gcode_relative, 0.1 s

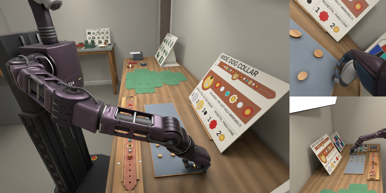R 693 -192 892, 0 0 -100, 93 37 0, 2, tips 15 28 90, 15 50 92, 5 36 58, -8 34 51, -18 33 46. Camera 642 -545 1339, -26 84 -48, 96 28 -4

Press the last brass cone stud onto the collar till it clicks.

G91 G1 X-4.7 Y4.7 Z7.1 A0.0 B0.0 C0.3 S0.2
